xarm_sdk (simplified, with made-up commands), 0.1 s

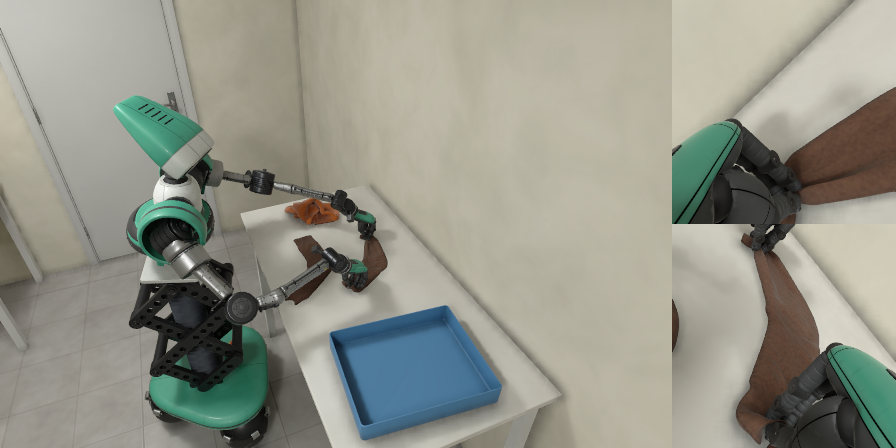R 602 -154 17, 3 3 -100, 79 61 4, 0, tips 15 34 123, 21 46 124, 5 44 124, -12 47 122, -28 49 109. L 716 108 18, 5 0 -100, -100 -6 -5, 0, tips 15 -39 125, 22 -51 126, 5 -49 125, -12 -47 122, -27 -49 109. Base. Camera 375 -1350 1123, 12 81 -57, 99 -16 -3
right.set_servo_cartesian([601.8, -154.4, 16.5, 177.6, -0.2, 127.8])
right.set_gripper_position(0)
right.move_thumb(15.5, 33.6, 122.8)
right.move_index(21.1, 45.7, 124.1)
right.move_middle(4.7, 44.0, 124.0)
right.move_ring(-12.4, 47.1, 122.0)
right.move_little(-28.0, 48.6, 109.2)
left.set_servo_cartesian([716.4, 107.6, 17.9, -177.4, -0.2, -86.4])
left.set_gripper_position(0)
left.move_thumb(14.9, -38.6, 124.6)
left.move_index(22.0, -51.1, 125.9)
left.move_middle(5.0, -49.2, 125.4)
left.move_ring(-12.4, -47.2, 121.9)
left.move_little(-27.2, -48.9, 109.3)
base.move(0.0, 0.0, 0.0)

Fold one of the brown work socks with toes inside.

right.set_servo_cartesian([592.9, -156.1, 43.0, 178.6, 0.1, 128.8])
right.move_thumb(21.3, 72.8, 101.7)
right.move_index(17.4, 23.2, 110.8)
right.move_middle(5.2, 33.9, 117.7)
right.move_ring(-12.4, 47.0, 122.0)
right.move_little(-27.9, 48.6, 109.2)
left.set_servo_cartesian([703.9, 108.4, 43.4, -178.5, 0.0, -85.4])
left.set_gripper_position(4)
left.move_thumb(21.4, -84.1, 96.6)
left.move_index(17.5, -23.7, 110.8)
left.move_middle(4.9, -34.8, 117.1)
left.move_little(-27.1, -48.9, 109.3)
base.move(0.1, -0.1, 0.0)
